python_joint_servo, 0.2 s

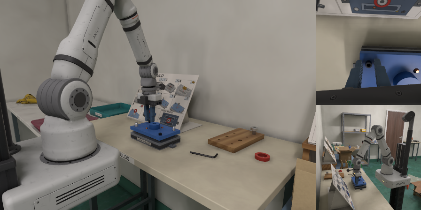R joints -13 25 123 0 32 10, 481 96 71, 0 0 -100, 5 -100 0, 21. Torso joints 522. Camera -190 -587 344, 71 67 -21, 68 -73 -2
arm.servo_j([-0.226, 0.438, 2.144, -0.007, 0.559, 0.179])
arm.gripper.move(0.021)
torso.move(0.522)

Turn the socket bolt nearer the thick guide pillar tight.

arm.servo_j([-0.225, 0.437, 2.146, -0.006, 0.556, -0.347])
